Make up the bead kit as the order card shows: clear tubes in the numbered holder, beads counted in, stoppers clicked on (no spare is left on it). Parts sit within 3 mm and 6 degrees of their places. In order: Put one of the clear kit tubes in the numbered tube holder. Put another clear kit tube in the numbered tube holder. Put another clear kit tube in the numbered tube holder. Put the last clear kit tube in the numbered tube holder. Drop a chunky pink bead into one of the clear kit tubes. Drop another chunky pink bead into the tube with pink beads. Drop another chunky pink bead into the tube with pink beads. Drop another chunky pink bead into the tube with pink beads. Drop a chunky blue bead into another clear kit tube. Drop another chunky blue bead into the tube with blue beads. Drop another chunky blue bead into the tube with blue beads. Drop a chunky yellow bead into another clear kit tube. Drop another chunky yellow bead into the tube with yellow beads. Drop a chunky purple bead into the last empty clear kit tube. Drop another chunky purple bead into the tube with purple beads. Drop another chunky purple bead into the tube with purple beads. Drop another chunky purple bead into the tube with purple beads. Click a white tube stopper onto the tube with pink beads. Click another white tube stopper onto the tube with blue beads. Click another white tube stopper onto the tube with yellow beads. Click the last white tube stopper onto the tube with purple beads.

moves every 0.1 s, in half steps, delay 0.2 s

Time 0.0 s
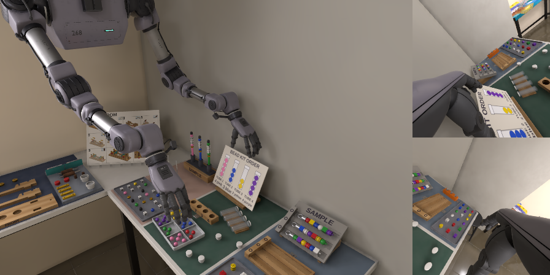C524 R474634428500600499562500422096t515488623i526605624m505606625r484606622l460602603e390560485 L535642534500600500437500578096t515512623i526395624m505394625r484394622l460398603e458575601

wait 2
Rr501490501l500498501
Rr504458494l505476507
Rr505436467l511447495
Rr504447447l512439467
Rr501476456l508460453
Rr500496477l502488464
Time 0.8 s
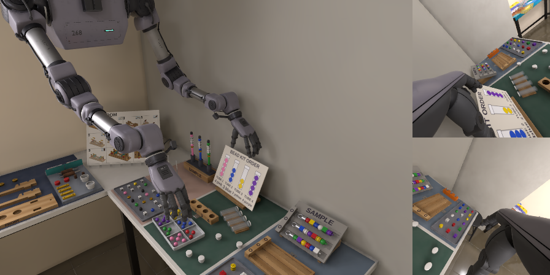C524 R474634428500600500562500422096t515488623i526605624m505606625r486579621l463589608e390560485 L535642534500600500437500578096t515512623i526395624m505394625r484394622l460398603e458575601

Rr500499493l499501484
Rr500500495l500501494
Rt500503501i500497501m500496500 L492492490496502499500
Rt500507501i499493501m500493500 L478480476489504496500
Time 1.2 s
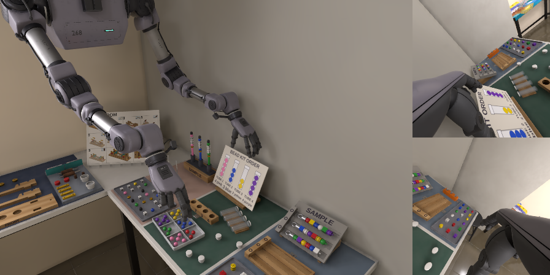C524 R474634428500600500562500422096t515488623i526605624m505606625r489539570l473537563e390560485 L535642534500600500437500578096t515512623i526395624m505394625r484394622l460398603e458575601

Rt500510501i499490501m500490500l500500499 L462466459480504494500
Rt500511501i499489500m500489500 L447452446474506491500
Rt500511500i499490500m500489500 L440438440469508490500
Rt500511500i499490500m500489500 L434424441463506490500
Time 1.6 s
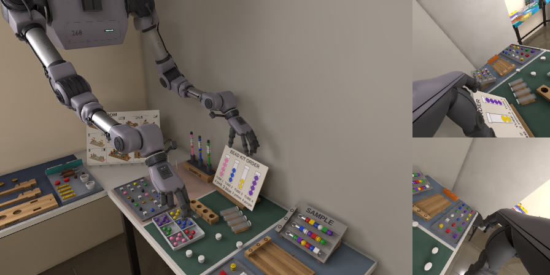C524 R474634428500600500562500422090t515494624i525598626m505600625r489540567l473538560e390559485 L530637528503600492439508579096t515512623i526395624m505394625r484394622l460398603e454576602

Rt500511500i499490500m500489500 L435414447461504490500
Rt500511500i499490500m500489500 L437408456463504490500
Rt500511500i499490500m500489500 L441402466463502490500
Rt500510500i499489500m500489500 L443396474461500492500
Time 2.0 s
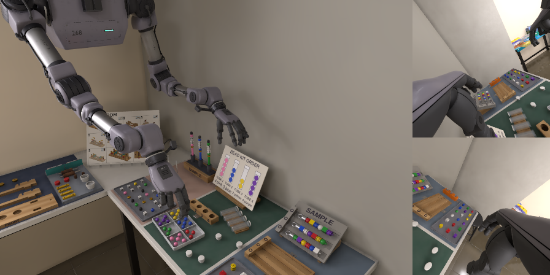C524 R474634428499600500562500422063t515508624i524585626m505586625r489540567l473538560e390559485 L517621515510594467444533576096t515512623i526395624m505394625r484394622l460398603e441578606

Rt500509500i499489500m500488500 L448392485461500492500
Rt500509500i499494500m500493500 L454390494463498492500
Rt500508500i499494500m500495500 L455386502463496490500
Rt500504500m500497500 L461388509465496491500
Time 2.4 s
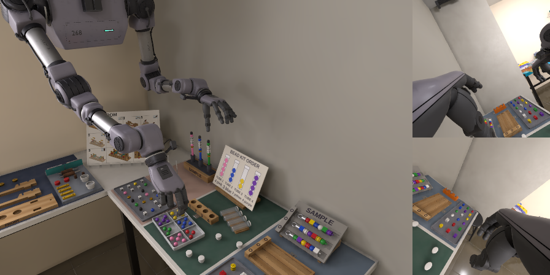C524 R474634428499600500562500422038t515520625i523572626m505572625r489540567l473538560e390559485 L505599508517581443448556564096t515512623i526395624m505394625r484394622l460398603e429578609

Rt500500499i500498500m500499500 L467394516468496493500
Rt500508498i500494499m500495499r500500498l500500499 L475412518474496493500
Rt500502500i500499500m500499500r500500499l500499500 L481438514480496494500
Rl500500501 L488458509487496497500
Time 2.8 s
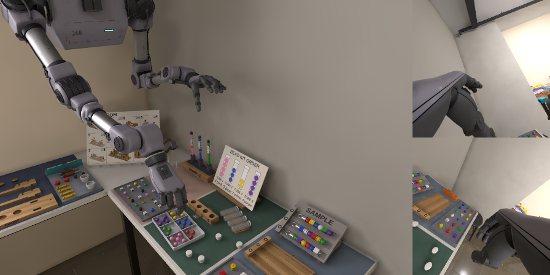C524 R474634428500600500562500422026t515526624i522567626m505567625r489540567l473538560e390559484 L497574509524563426451574546096t515512623i526395624m505394625r484394622l460398603e417576612

Ri500502500r500500501l500500501 L493478504494498499500
L498492500
hold
hold
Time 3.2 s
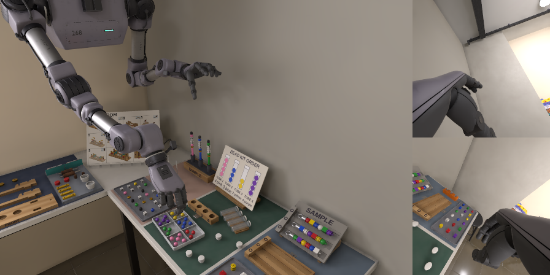C524 R474634428500600500562500422022t515529624i522565626m505565625r489540565l473537560e390559485 L494564511528554421452579537096t515512623i526395624m505394625r484394622l460398603e412575612

hold
R500500498
R494502493498502498500
R486504485493508497500
R476510476489512496500
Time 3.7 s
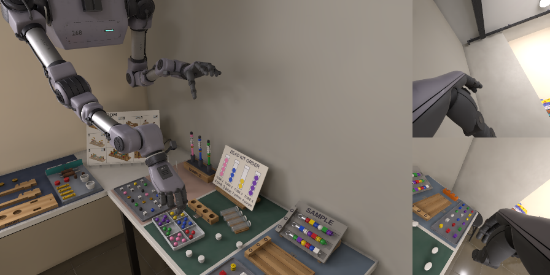C524 R474634428500600500562500422023t515528625i522566625m505566625r489540566l473537560e390559484 L494563511528554421452579537096t515512623i526395624m505394625r484394622l460398603e412575612

R470510466482514494500
R460510458477516491500
R453508453475518487500
R444504451470518484500
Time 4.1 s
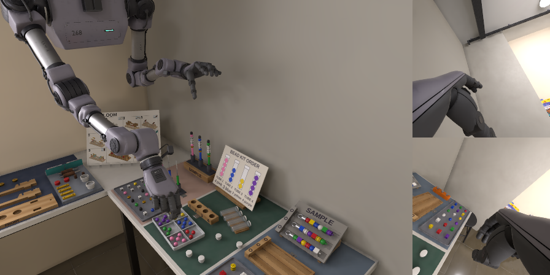C524 R469635422503600491556491418023t515528624i522566625m505566625r489540566l473537560e387562486 L494563511528554421452579537096t515512623i526395624m505394625r484394622l460398603e412575612

R437498448467516481500
R432492453464512477500
R430484460464506475500
R428478473463500473500
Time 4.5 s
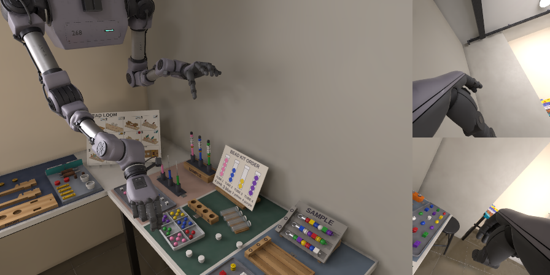C524 R458636411512595470543468415023t515528624i522566625m505566625r489540566l473537560e378569490 L494563511528554421452579537096t515512623i526395624m505394625r484394622l460398603e412575612

R430474487465492473500
R434472506470482476500
R431470523475474479500
R433474539482468483500e419520551
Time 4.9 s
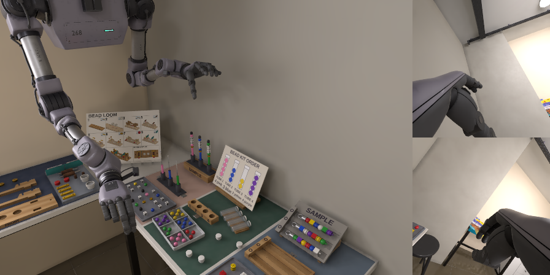C524 R444631403529580448533440427023t515528624i522566625m505566625r489540566l473537560e364576497 L494563511528554421452579537096t515512623i526395624m505394625r484394622l460398603e412575612

R436478555492464490500e417514553
R433484570500460498500e415508553
R431492579509460504500
R426500584517464513500
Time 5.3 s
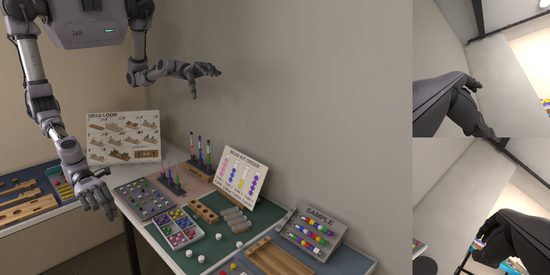C524 R431625411551568447540427444023t515528624i522566625m505566625r489540566l473537560e347580507 L494563511528554421452579537096t515512623i526395624m505394625r484394622l460398603e412575612

R418504585523468520500
R413508580526476527500
R408506573529484530500
R406502568530494532500
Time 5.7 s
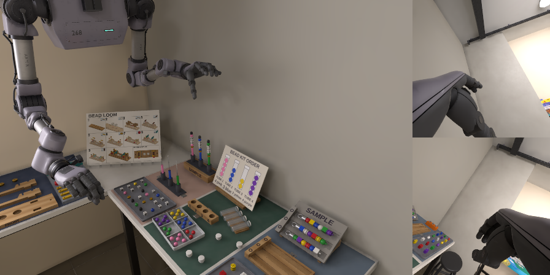C524 R417625427557575467558435451023t515528624i522566625m505566625r489540566l473537560e328579518 L494563511528554421452579537096t515512623i526395624m505394625r484394622l460398603e412575612

R403496560526502535500
R408490549522510536500
R412484540519514533500
R419478532515518530500
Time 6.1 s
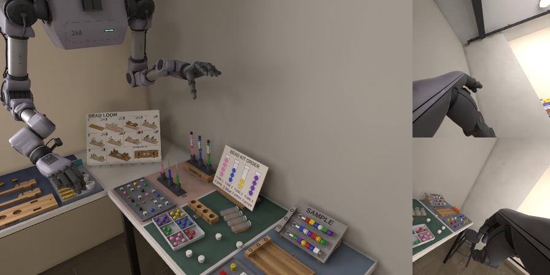C524 R393626445536593491576465445023t515528624i522566625m505566625r489540566l473537560e312574527 L494563511528554421452579537096t515512623i526395624m505394625r484394622l460398603e412575612

R426474526510520528500 L500500500
R437472522507520523500
R444474516504520520500
R457478509503516516500
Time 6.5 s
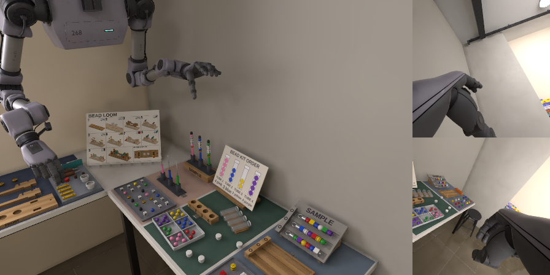C524 R374622453514599499573489433023t515528624i522566625m505566625r489540566l473537560e301568533 L494563511528554421452579537096t515512623i526395624m505394625r484394622l460398603e412575612

R469480507503514512500
R479484505499510506500
R489492505499504504500
R496498501
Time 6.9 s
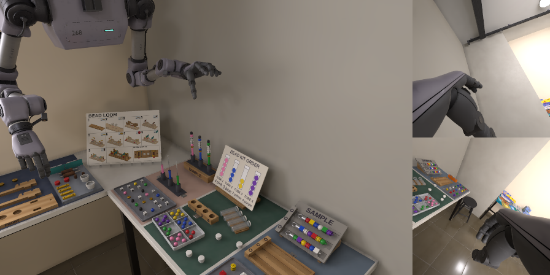C524 R364616455502600500564499423023t515528624i522566625m505566625r489540566l473537560e295564535 L494563511528554421452579537096t515512623i526395624m505394625r484394622l460398603e412575612

R500500500500500500500
hold
R500500500
B500500501
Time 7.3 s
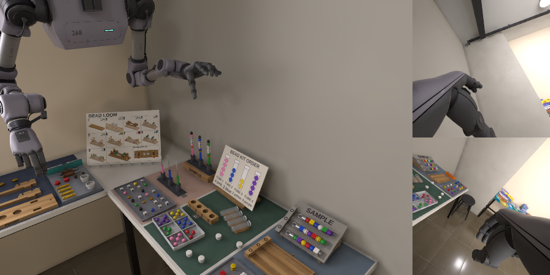C524 R362615456500600500563500422023t515528624i522566625m505566625r489540566l473537560e294563536 L494563511528554421452579537096t515512623i526395624m505394625r484394622l460398603e412575612

B500498507
B501495519
B502492532
B502490544
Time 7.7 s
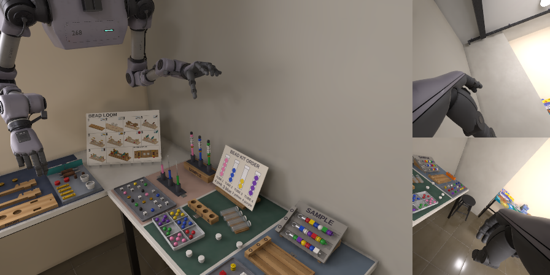C524 R363615455500600500564500423023t515528624i522566625m505566625r489540566l473537560e294563535 L495563512529554421451579536096t515512623i526395624m505394625r484394622l460398603e412575612

B503487554
B504485562
B504483569
B504482575
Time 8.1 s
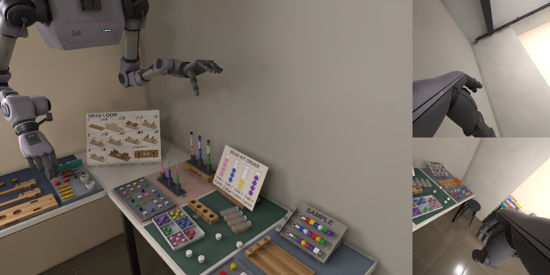C524 R375615450500600500574500433023t515528624i522566625m505566625r489540566l473537560e295563521 L497563525539554426447579529096t515512623i526395624m505394625r484394622l460398603e403575613

B505482577
B505482577
L502500500500500498500 B505482575
B504483572
